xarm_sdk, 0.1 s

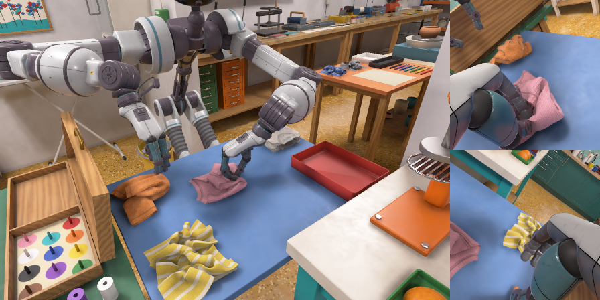R 649 -433 157, -1 0 -100, 100 0 -1, 50, tips 21 23 153, 29 93 155, 6 94 154. L 691 -187 28, -2 -5 -100, 32 94 -6, 0, tips 22 -54 150, 30 -72 154, 6 -68 152. Base. Camera 1323 -623 585, -73 46 -51, 55 83 -5
right.set_servo_cartesian([649.5, -433.0, 157.4, -179.4, 0.1, 90.1])
right.set_gripper_position(359)
right.move_thumb(21.4, 22.9, 152.9)
right.move_index(29.5, 93.2, 154.6)
right.move_middle(5.8, 93.9, 154.4)
left.set_servo_cartesian([691.1, -187.4, 27.5, -176.8, -0.3, 161.1])
left.set_gripper_position(0)
left.move_thumb(22.2, -53.8, 150.1)
left.move_index(30.2, -72.2, 153.9)
left.move_middle(5.9, -68.2, 152.1)
base.move(0.0, 0.0, 0.0)

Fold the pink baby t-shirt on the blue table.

right.set_servo_cartesian([650.0, -433.1, 157.2, -179.4, 0.1, 90.1])
right.set_gripper_position(356)
right.move_thumb(21.3, 23.2, 153.0)
right.move_index(30.3, 93.6, 154.6)
right.move_middle(5.8, 93.8, 154.4)
left.set_servo_cartesian([690.1, -190.3, 39.5, -177.0, -0.5, 161.2])
left.move_thumb(25.4, -78.4, 138.1)
left.move_index(28.9, -51.4, 144.7)
left.move_middle(6.1, -61.3, 149.0)
base.move(0.0, -0.1, 0.0)
